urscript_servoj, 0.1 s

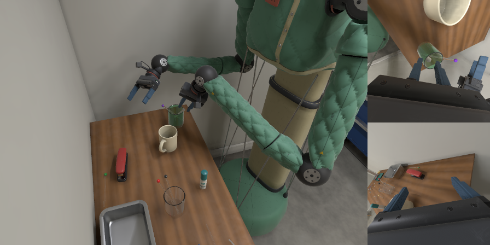R joints -19 7 16 124 51 -53 161, 583 -331 110, 82 37 -43, 22 -91 -35, 110. L joints 19 16 -65 124 21 -89 -63, 432 -167 109, 20 -39 -90, 64 -64 42, 31. Torso joints 943. Camera 936 561 852, -41 -60 -69, -83 56 1
servoj([-0.3383, 0.1221, 0.2764, 2.1608, 0.8889, -0.9235, 2.8135]) # right
rq_move(0) # right
servoj([0.3230, 0.2874, -1.1310, 2.1688, 0.3655, -1.5577, -1.0988]) # left
rq_move(182) # left
set_torso([0.943])

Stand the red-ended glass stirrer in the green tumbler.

sync()
